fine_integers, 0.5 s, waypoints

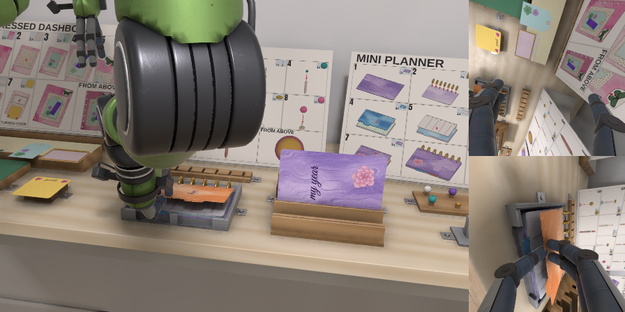R 387 -68 49, 80 11 -59, 58 8 81, 0, tips 0 -7 145, 12 8 146, -12 8 146. L 635 218 247, 0 -9 -100, 93 36 -3, 126, tips 0 75 145, 12 -74 147, -12 -74 147. Base. Camera -339 -434 434, 89 28 -35, 31 -95 3
38668,-6766,4928,15548,17869,9046,0,0,-712,14532,1151,791,14616,-1151,805,14622,63487,21755,24697,17480,25476,-1136,12610,0,7518,14543,1151,-7408,14653,-1152,-7408,14653,0,0,0

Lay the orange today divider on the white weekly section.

38959,-6666,5019,18241,20991,5094,0,0,-881,14532,1151,955,14599,-1152,993,14597,63535,21710,24685,17481,25478,-1133,12610,0,7519,14542,1151,-7410,14652,-1152,-7410,14652,8,-3,-1
